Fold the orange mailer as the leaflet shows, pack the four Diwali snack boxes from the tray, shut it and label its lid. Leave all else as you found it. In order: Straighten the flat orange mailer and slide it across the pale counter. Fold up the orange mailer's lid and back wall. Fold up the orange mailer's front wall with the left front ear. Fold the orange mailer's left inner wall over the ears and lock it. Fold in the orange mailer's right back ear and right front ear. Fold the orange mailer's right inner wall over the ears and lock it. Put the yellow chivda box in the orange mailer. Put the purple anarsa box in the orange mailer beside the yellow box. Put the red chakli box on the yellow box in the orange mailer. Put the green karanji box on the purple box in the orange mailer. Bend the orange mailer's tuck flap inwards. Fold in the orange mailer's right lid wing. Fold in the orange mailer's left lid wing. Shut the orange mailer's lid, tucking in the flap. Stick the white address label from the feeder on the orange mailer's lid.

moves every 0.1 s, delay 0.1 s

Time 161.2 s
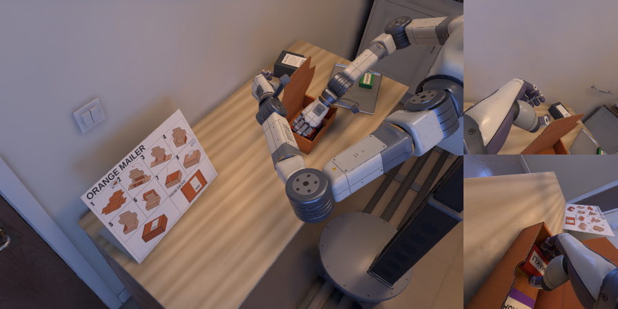C552 R570763489469593522442499419051t516512625i521578625m504578625r487571621l473574609e658694548 L535698487556539573575513436029t515475625i521431625m504431625r487430622l473428609e541672356

R501507501
hold
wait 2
R499500500500500500500
hold
R499501500
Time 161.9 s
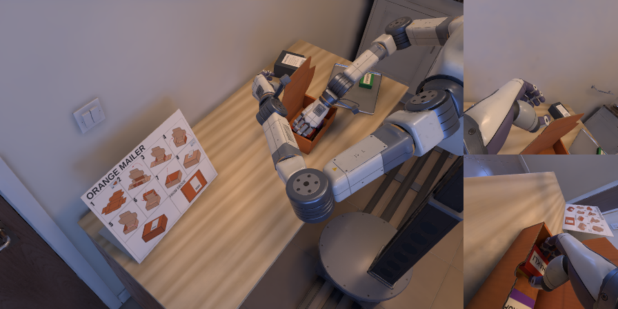C552 R570764489468592522442499419051t515512625i521578625m504578625r487571621l473574609e659694548 L535698487556539573575513436029t515475625i521431625m504431625r487430622l473428609e541672356

hold
hold
R500500500500500500500
hold
hold
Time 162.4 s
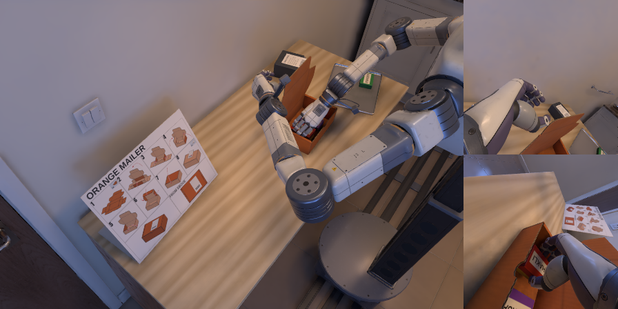C552 R570763489468592522442499419051t516512625i521578625m504578625r488571621l473574609e659695548 L535698487556539573575513436029t515475625i521431625m504431625r487430622l473428609e541672356

hold
R500500500
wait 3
Rt500512499i499495500m500496499
Rt500505500i500498500m500498500
Rt500499500i500501500m500501500
Rt500497500i500502500m500503500r500503500l500503500
Rt500496500i500504500m500505500r500505500l500505500
Rt500495500i500507500m500507500r500516500l500511500
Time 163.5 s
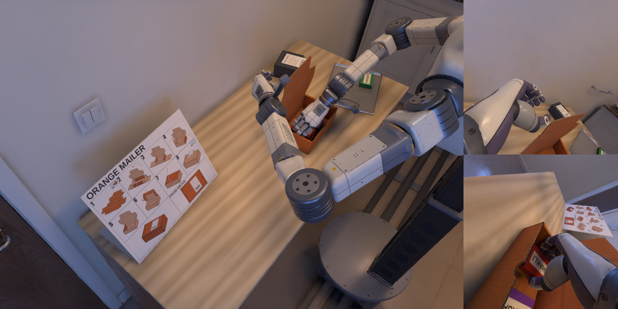C552 R570763489468592522442499419055t515510625i521580625m504580626r488573622l473576609e659695548 L535698487556539573575513436029t515475625i521431625m504431625r487430622l473428609e541672356

Rt500497500
Rt500499500i500503500r500509500l500506500
Rt500501500m500503500
R500500500500500499500l500502500
R501499501500500498500l500502500
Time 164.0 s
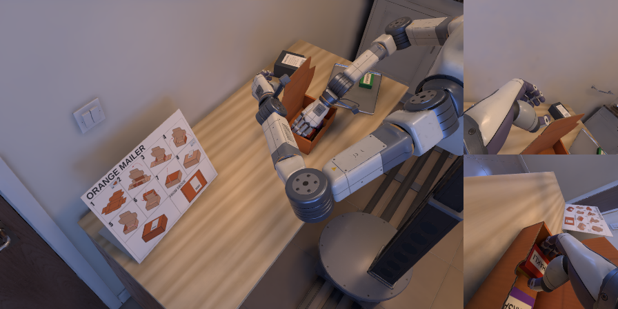C552 R570763489468592522441499419064t515507625i521586625m504586626r488587622l473586609e659694548 L535698487556539573575513436029t515475625i521431625m504431625r487430622l473428609e541672356

R501489501500500498500
R502476502
R506468508m500499500
R512467517
R520474528
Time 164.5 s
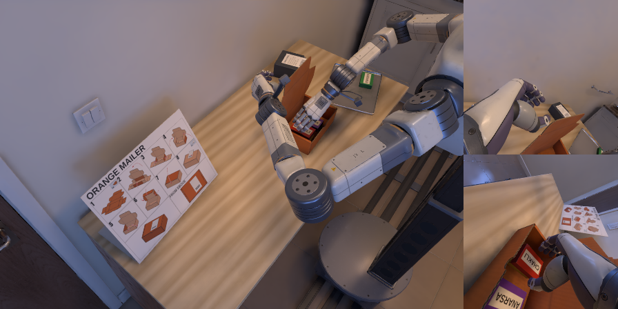C552 R572754491470593522441500419064t515507625i521586625m504587626r488587622l473588609e659690551 L535698487556539573575513436029t515475625i521431625m504431625r487430622l473428609e541672356

R526485538
R531494546
R533498548
R533500547500501499500
R531500544500503500500
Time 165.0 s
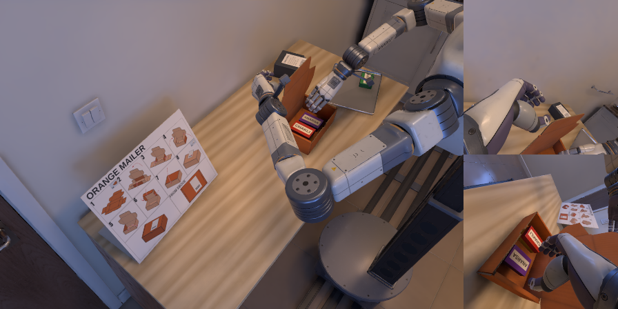C552 R586748512470593522441500419064t515507625i521586625m504586626r488587622l473588609e677677561 L535698487556539573575513436029t515475625i521431625m504431625r487430622l473428609e541672356

R527501538500507500500e536483505
R522501532500511500500
R517502525500515499500
R515502522500519499500
R514501520500520500500
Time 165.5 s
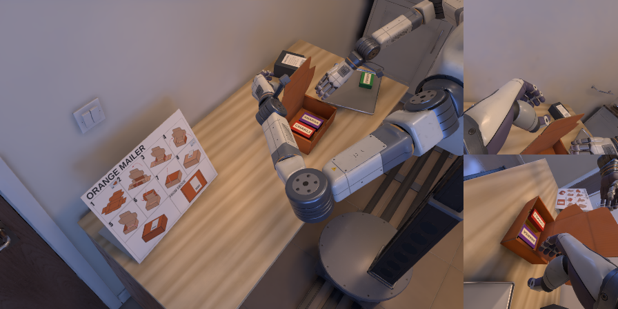C552 R598748529474593527428500431064t515507625i521586625m504586626r488587622l473588609e695671563 L535698487556539573575513436029t515475625i521431625m504431625r487430622l473428609e541672356

R514501521501521500500t500497500i500503500m500503500r500503500l500503499
R517502521501520500500i500504500
R520504522500520500500m500503500r500503500
R528506524500520500500
R535507526500520500500l499501500
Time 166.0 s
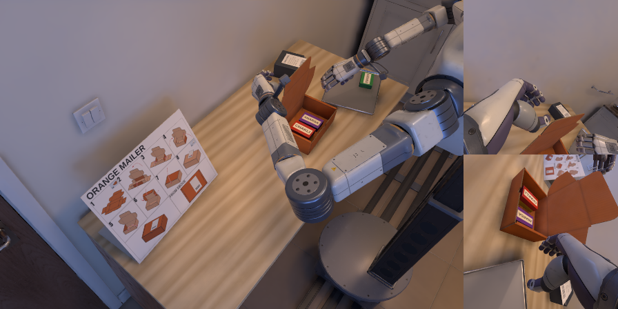C552 R608750540485593534408500460070t515505625i521589625m504589626r488590622l473591608e708674559 L535698487556539573575513436029t515475625i521431625m504431625r487430622l473428609e541672356

R540508528500520500500
R543509529500520500500
R543510529500520500500
R543510529500520500500
R542509530500521500500
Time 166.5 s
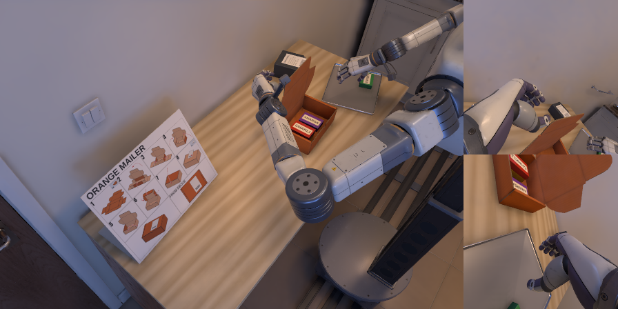C552 R629754554498593537400500494070t515504625i521589625m504589626r488590622l472592608e724670554 L535698487556539573575513436029t515475625i521431625m504431625r487430622l473428609e541672356

R542509529500520499500
R542509529500520499500
R539509527501518500500
R532507521501515500500
R523505515500511500500
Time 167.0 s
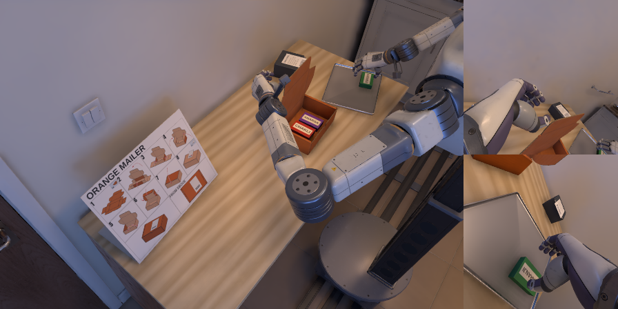C552 R650758568510593536404500528070t515504625i521589625m504589626r488590622l472592608e733662550 L535698487556539573575513436029t515475625i521431625m504431625r487430622l473428609e541672356

R512503509500506500500
hold
hold
hold
R500503500
R500508501
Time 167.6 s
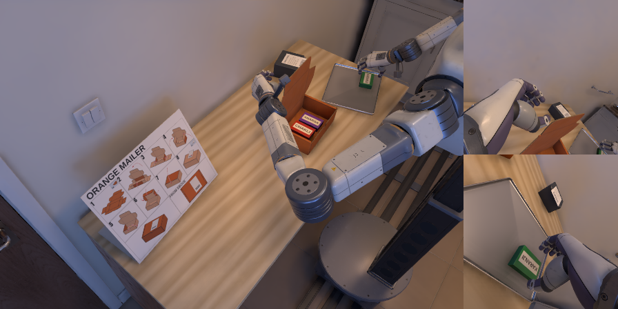C552 R655759571513593535406500535070t515504625i521589625m504589626r488590622l472592608e734660550 L535698487556539573575513436029t515475625i521431625m504431625r487430622l473428609e541672356

R501515502
R501519503
R501520503500501500500
R500519501t500504500i500495500m500495500r500495500l501495501
R500514500e494508502
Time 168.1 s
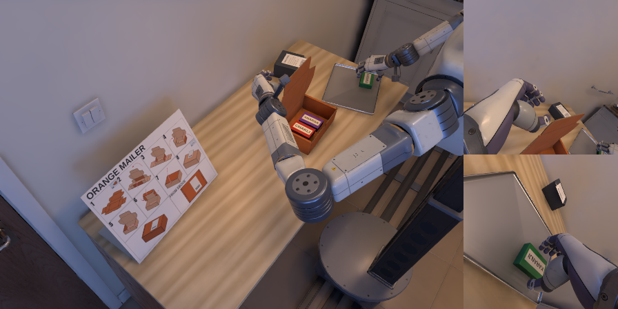C552 R655767572513593535406500535070t515504625i521589625m504589626r488590622l472592608e733665550 L535698487556539573575513436029t515475625i521431625m504431625r487430622l473428609e541672356

R500509500i500495500m500495500r500495500l500494500
Rt500503500i500495500m500495500r500495500l500495500
Rt500503500i500495500m500495500r500495500l499496500
R501502500t500503500i500495500m500495500r500495500l500495500
Rt500504500i500495500m500494500r500495500l500495500
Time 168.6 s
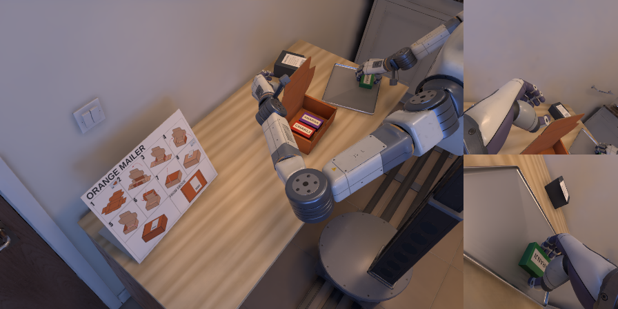C552 R655770572513593535407500536058t515509625i521583625m504582626r488582622l473583609e731667551 L535698487556539573575513436029t515475625i521431625m504431625r487430622l473428609e541672356

Rt500504500i500495500m500494500r500495500l500495500
Rt499499499m500500499r500495500l500495500
Rt499499500i501495500m500501499r500500499l500495500
Rt499501500i501500500m500498499r500499500l500498500
Rt500507500i501498500m500497500
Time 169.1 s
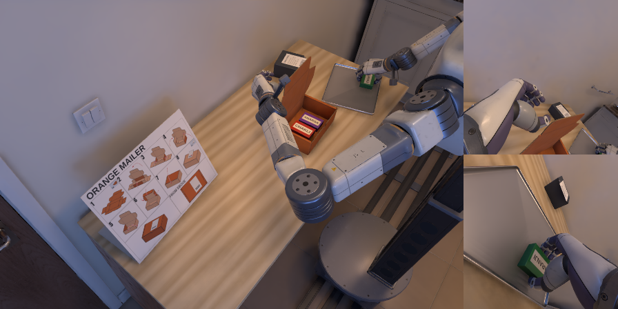C552 R655770572513593535407499536056t515509624i520580625m504579625r488577622l473575609e731667551 L535698487556539573575513436029t515475625i521431625m504431625r487430622l473428609e541672356

R501499499t500511500i500496500m500495500r500499500
R501493499t500513499i500494500r500498500
R499483499500499499500m500495499
R496472497500498499500t500512499i500493500m500493499l500499500
R488469492500494500500i500494499r500497499
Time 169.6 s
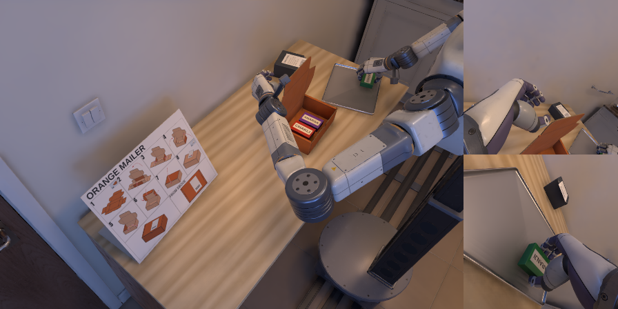C552 R655768572513593535406500535051t516512625i521579626m504578626r487577622l473575609e732665550 L535698487556539573575513436029t515475625i521431625m504431625r487430622l473428609e541672356

R478473484500490500500
R468481478500485500500
R462487474500482500500
R458491471500481500500
R457492469499481500500
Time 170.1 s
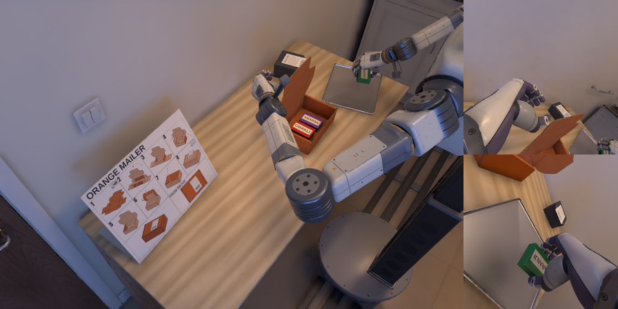C552 R643756564506593537401500516051t516512625i521578625m504577626r487576621l473574609e731663551 L535698487556539573575513436029t515475625i521431625m504431625r487430622l473428609e541672356

R457492469499480500500t498513499
R457491470500480500500
R457491470500480501500e471514510
R457491470500480501500e467511511
R460492472500480500500
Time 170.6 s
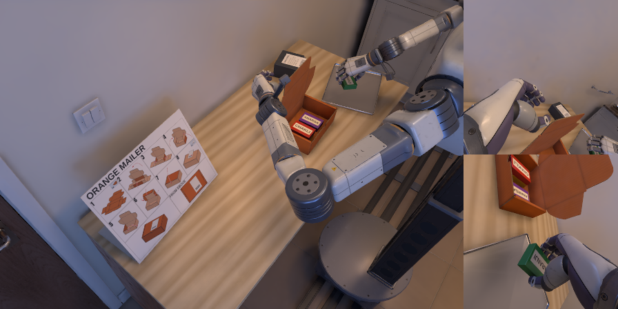C552 R621752549494593537402500482051t515511625i521578625m504577626r487576621l473574609e720672555 L535698487556539573575513436029t515475625i521431625m504431625r487430622l473428609e541672356

R464493473500480500500
R472495475500480500500
R479496477500480500500
R483497479500480500500
R485498481499480500500
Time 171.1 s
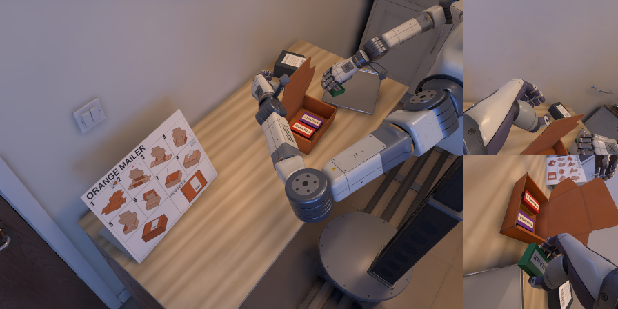C552 R603749535482593533414501449051t515511625i521578625m504577626r487576621l473574609e704675560 L535698487556539573575513436029t515475625i521431625m504431625r487430622l473428609e541672356

R486499481499480501500
R486499480500481501500
R484499476500483500500
R480499471500487500500
R476501465500492500500
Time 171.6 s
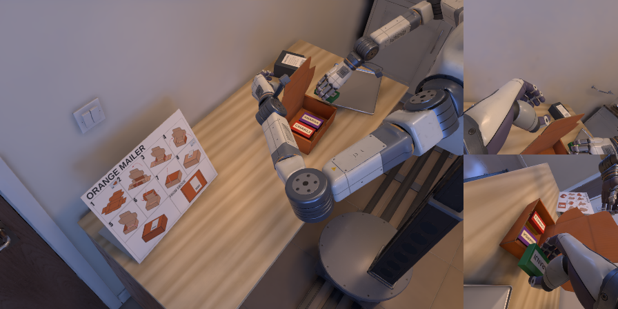C552 R595748525472593524435500424051t515511625i521578625m504577626r487576621l473574609e692671563 L535698487556539573575513436029t515475625i521431625m504431625r487430622l473428609e541672356

R474503462500496500500e463517494
R476505465e466518492
R482505474
R490504485
hold
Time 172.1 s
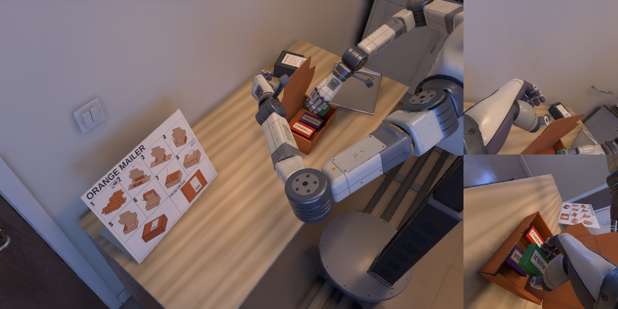C552 R583750508470593522442500419051t515511625i521578625m504577626r487576621l473574609e676679560 L535698487556539573575513436029t515475625i521431625m504431625r487430622l473428609e541672356

hold
hold
hold
R499506500
R498514500
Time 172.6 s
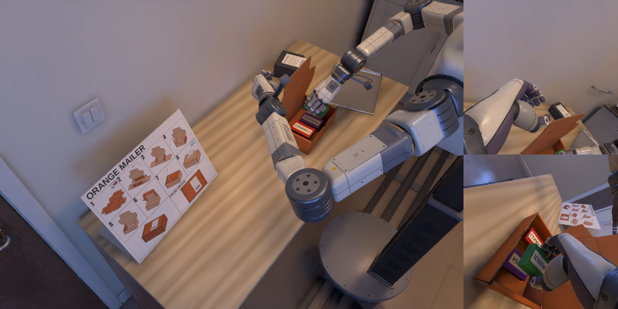C552 R582750507470593522442500419051t515511625i521578625m504577626r487576621l473574609e674680560 L535698487556539573575513436029t515475625i521431625m504431625r487430622l473428609e541672356

R498523500
R497527501
R498527500
R499522501
R501515500
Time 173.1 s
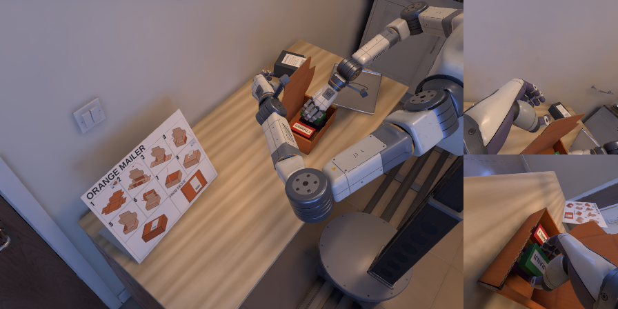C552 R581761507470593522442500419051t515511625i521578625m504577626r487576621l473574609e673685557 L535698487556539573575513436029t515475625i521431625m504431625r487430622l473428609e541672356

R501508500
hold
hold
Rm501494498r501499500
hold
hold
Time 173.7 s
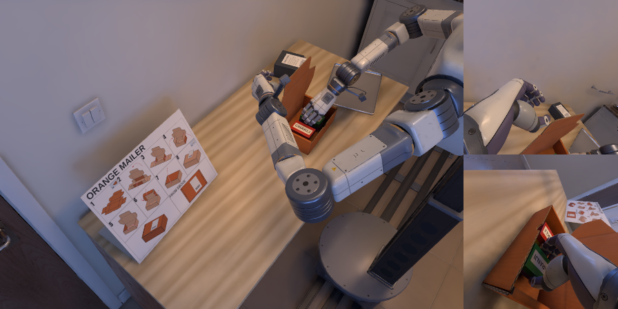C552 R581765507470593522442500419051t515511625i521577625m504577625r488577621l473574609e672687556 L535698487556539573575513436029t515475625i521431625m504431625r487430622l473428609e541672356

R500501500t499507500i500498500m500497500r500499500
Rt500499500i500500501m499500500r499500500
Rt500498500i500502500m500502500r499502500l500502500
Rt500496500i500504500m500504500r500504500l500505500
Rt500495500i500508500m500510500r500509500l500513500
Rm500508500l500510500
Rt500500499i500504500m500505500
Rt500502500l500502500
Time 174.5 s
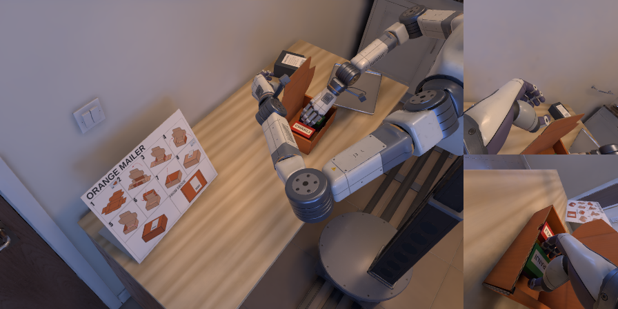C552 R581765507470593522442500419065t515505625i521585626m504585625r487584621l473585609e672687556 L535698487556539573575513436029t515475625i521431625m504431625r487430622l473428609e541672356

R500497500l500502500
R500494500t500501500l500502500
R500486500
R501476500
R505468503
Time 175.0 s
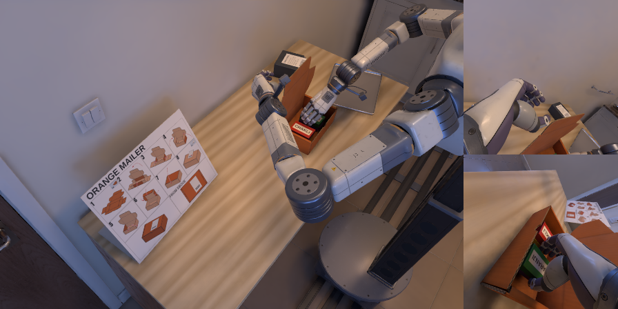C552 R581763507470593522442500419064t515507624i521586626m504586625r487586621l473588609e673686557 L535698487556539573575513436029t515475625i521431625m504431625r487430622l473428609e541672356

R509466509
R512472513
R511481513
R508491510
hold
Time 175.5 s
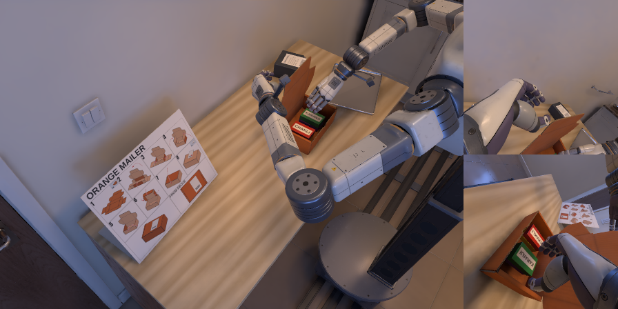C552 R586749511469593522442500419064t515507624i521586626m504586625r487586621l473588609e679677561 L535698487556539573575513436029t515475625i521431625m504431625r487430622l473428609e541672356

hold
R500500500
R500500500
hold
Le502506500
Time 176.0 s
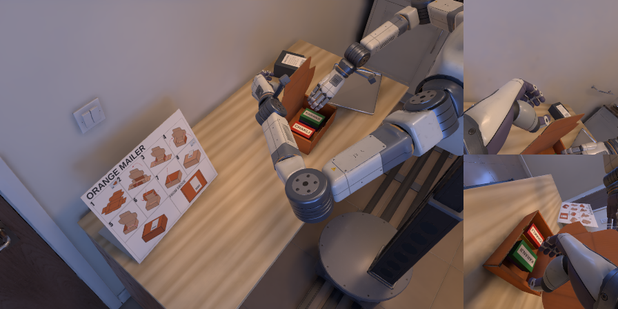C552 R587748512470593522442500419064t515507624i521586626m504586625r487586621l473588609e680676562 L535698487556539573575513436029t515475625i521431625m504431625r487430622l473428609e541672356

Le505512499
Le507517499
Le508519500
Le509522500
Le511526502
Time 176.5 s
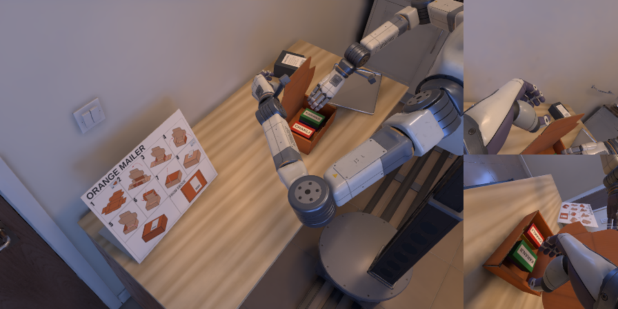C552 R587748512470593522442500419064t515507624i521586626m504586625r487586621l473588609e680676562 L535698487556539573575513436029t515475625i521431625m504431625r487430622l473428609e543678356

Le513529503
Le515531505
Le517533507
Le519535510
Le521537514
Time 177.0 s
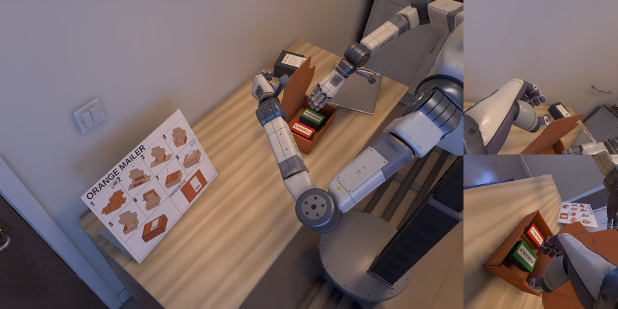C552 R587748512470593522442500419064t515507624i521586626m504586625r487586621l473588609e680676562 L535698487556539573575513436029t515475625i521431625m504431625r487430622l473428609e550692357

Le524538518
Le526539523
Le524534523
hold
hold
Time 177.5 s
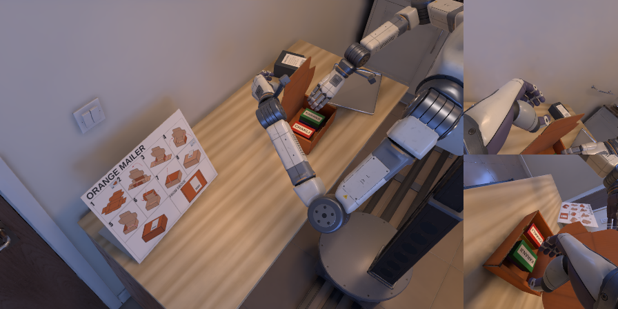C552 R587748512470593522442500419064t515507624i521586626m504586625r487586621l473588609e680676562 L535698487556539573575513436029t515475625i521431625m504431625r487430622l473428609e562711366

hold
hold
R504499505499502498500t500505500i500496500m500495500r500495500l500495500 L505502502500499500500t500496499i500501500r500502500l500503500
R509499512497505497500 L510505504500498500500t500491498i500503500m500501500
R517498521494508495500t500505500i500495500m500495500r500495500e519486505 L519510508500497501500t500497499i500501500m501500500r500502500
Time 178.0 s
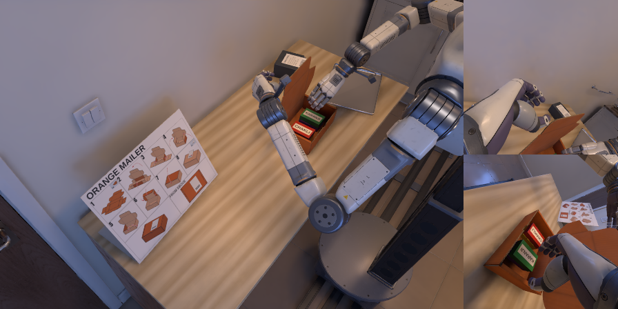C552 R587748513472593522440500420060t515509624i521584626m504584626r487584621l473585610e681676562 L536698487555539574576513436027t515473624i521431625m504431625r487431622l473429609e563712367

R524497529491510493500t500501500i500499500m500499500l500498500e526481506 L526512510500496501500t500493498i500503499m500502499r500505500l500504500
R528495535490513492500t501508499i500496499m500498499e531479505 L528514513500495501500t500500501i500504500m500504500l500504500
R530495537489514491500t500502500i500498500m500498500 L525514514500496501500
R527495535489514491500t500508500i500495500m500497500 L519511514m500503501
R522495533488514492500t500498500i500500501m500499500 L513509513500499500500t500497499i500502500m500501500
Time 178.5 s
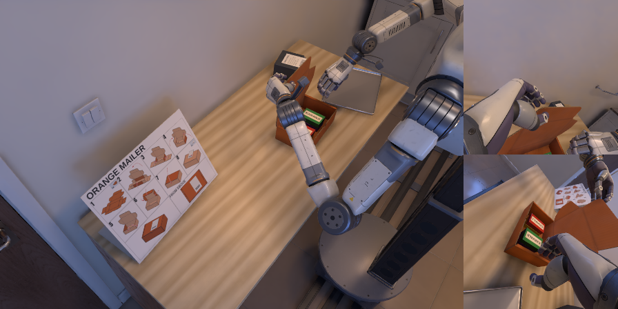C552 R601746528487599510425497434049t515516624i521579625m504580625r487581621l473582609e694667564 L547705493549540577580514441018t515469624i521436625m504435625r487436622l473434609e571719369

R514494528488514493500t500498500 L507506510t501486496i499507498m500503499
R507493522487514494500i500502500 L504504507t500497500i500501500m500501500r500505500l500505500
R500492519487514495500 L502502503t501492497i500505498m500503499
R497492516487514495500 L501501501t501485494i500509497m500506498r500505500l500505500
R496491516487514496500 Lt503477489i499513495m501508497
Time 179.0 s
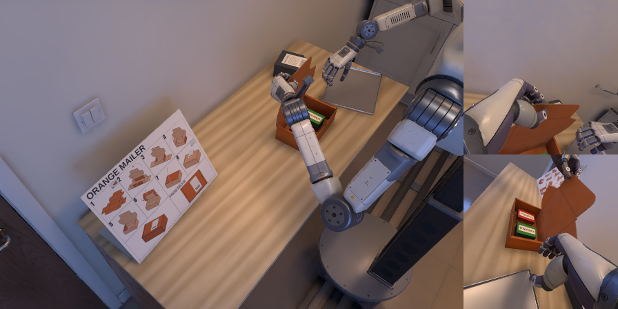C552 R606743540497599490411493455050t515515624i521579626m504579625r487580621l473582609e703665563 L551707497549540577580514442005t516460622i521441624m504438624r487441622l473439609e574722373

R497492515487514496500 Lt502481491
R497492516487515496500 L501500499501500502500t502484492i499513495m500504499r500501500l500501500
R497492515487515496500 L503500497503500505500i500514495r500502500l499502500
R496492516487514496500 L507501495506500509500t502484493i500515495m500504499
R496492515487514496500 L509502493509500513500t502483492m500505498r500502500l500502500
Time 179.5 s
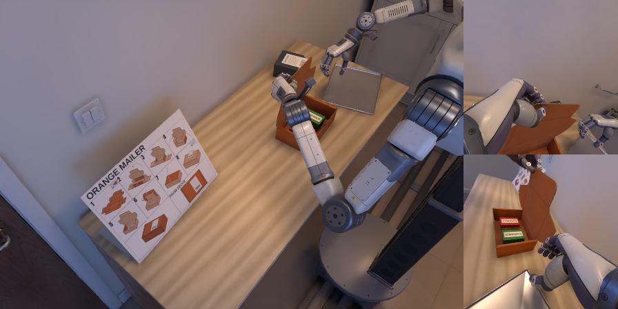C552 R605738547498594467402492481050t515515624i521579626m504579625r487580621l473582609e704665563 L551707496547540579579519442000t516455620i521442624m504443623r487443622l473441609e575722372

R494492513487514497500 L510503493511500515500t502482492i499516494r500502500l500502500
R492494512487514498500e499500500 L509504494511501516500
R488495509488514500500e495501501 L508505496511501516500
R484496508488514502500 L507506497511500516500t501481491i498518493m501504499r500501500l500501500
R481497506489515503500 L505507497511499515500e451457483
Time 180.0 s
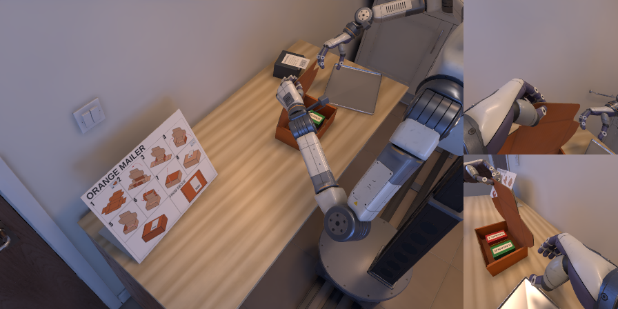C552 R600734552491585448400493507050t515515624i521579626m504579625r487580621l473582609e703666563 L555708493538535586570550449000t518454621i521441625m504445623r487446622l472444609e574718362

R480498506488515504500 L504509496511499516500t499482491i499520492r500501500l500501500e456460491
R479497505488515505500 L505510496510499517500t499484492i501522491m500505498r500501500l500501500e473475498
R479498504488515504500 L505512496509499517500e489491503
R478497504488516504500 L505512497509499517500t495484492i497523490r500501500l500501500e496500505
R478497504488516504500e498519495 L505512499510499518500t490482491i491519492m500501500
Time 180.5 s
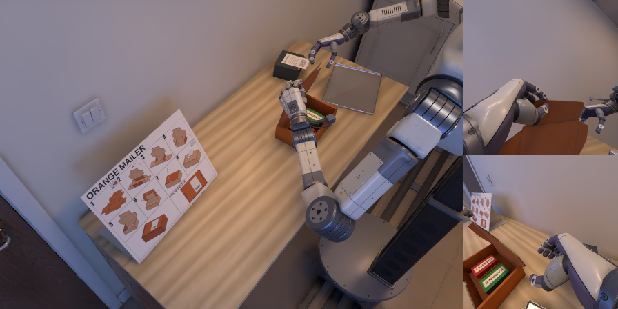C552 R589732554470571437407491534050t515515624i521579626m504579625r487580621l473582609e701670562 L557711491526527593553576463000t526454621i530441626m504448622r487447622l472445609e559704358

R480498505489515504500e500523493 L504514500509498518500
R482499505489514504500e498519494 L503517501509497518500t488483492i491523490m500500501
R484499504491511503500e498512496 L500519501509497517500t489489494i497526488m500504498
R487499502494508502500e498510497 L499521501508497517500t489492496i500528488
L497523502508496516500t496488493i500521492
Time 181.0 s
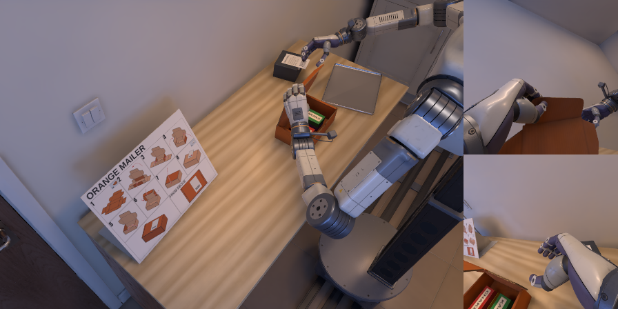C552 R580730556451557434418493556050t515515624i521579626m504579625r487580621l473582609e700678560 L559714490515515598528594482000t523447619i521438626m504444625r487447622l473446609e560707362

R496501501499502500500 L497523503509496516500
L497521503509496516500t496485492i500519493m501509496r501507497
R499501501500500500500 L498519503508496515500t496486492l501502499
L498517502505496511500
L499515502503497507500
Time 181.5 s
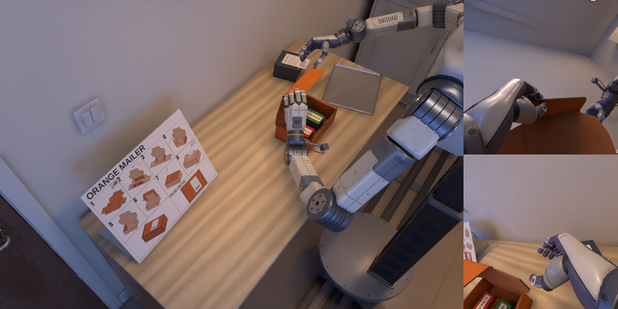C552 R579730556448556435419494559050t515515624i521579626m504579625r487580621l473582609e700680559 L559721491505500600501600500000t523449620i521438626m504440626r486443623l472444609e563713370

hold
hold
Lt497484491i499518493r502511495l503502499
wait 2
Lm501512494r502512495l502501500
hold
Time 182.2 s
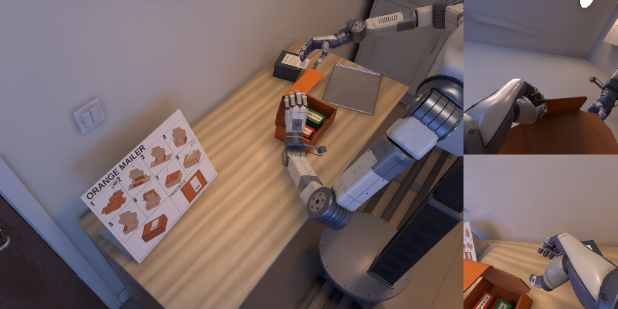C552 R579730556449556435419494559050t515515624i521579626m504579625r487580621l473582609e700680559 L558722491504497600496600504000t523450620i522439626m504440626r486442624l472444610e564715372

R498501501
hold
R498501501
hold
Li498517494r503512494l503502499
hold
R498501499t500502500i500499500r500497500l500497500
R496503493500498499500t500509500i500495500m500498500
R495505485500495498500t500501500i500499500m500499500r500499500l500499500
R496506478500491498500 Lt497483491l502501499
